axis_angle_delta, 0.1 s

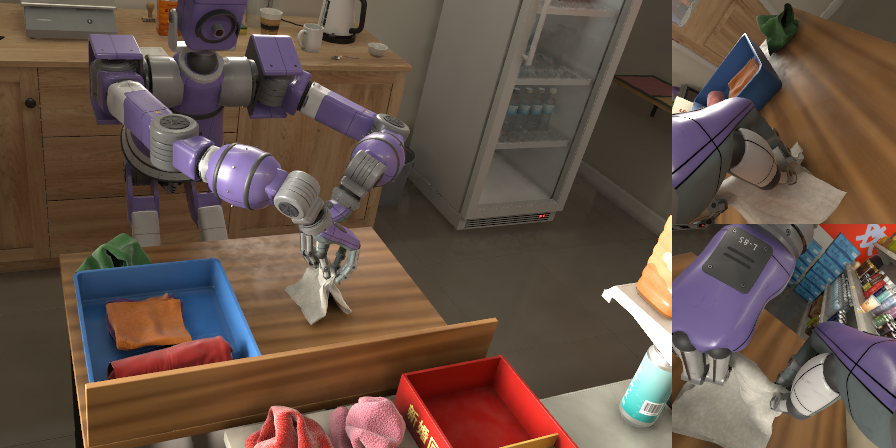R 611 167 103, 6 2 -100, 1 100 2, 0, tips 14 34 125, 20 50 125, 4 49 126, -13 47 122. L 519 168 71, 21 6 -98, 1 100 6, 0, tips 14 -37 126, 20 -52 126, 3 -51 127, -12 -47 122. Base. Camera 1634 -404 927, -75 41 -52, 39 91 16

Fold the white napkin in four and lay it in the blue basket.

right position: 0.0 -0.2 1.1; rotation: -0.33 0.94 -0.06 0.5; gripper: 0.0; thumb: 0.3 2.1 -0.8; index: -0.1 -1.1 -0.4; middle: 0.0 -0.7 -0.4; ring: 0.0 0.0 0.0
left position: -0.2 -0.1 1.9; rotation: -0.52 0.85 0.04 2.3; thumb: 0.3 -2.4 -0.9; index: -0.1 1.1 -0.4; middle: 0.2 0.9 -0.5; ring: 0.0 0.0 0.0
base: 0.0 0.0 0.0
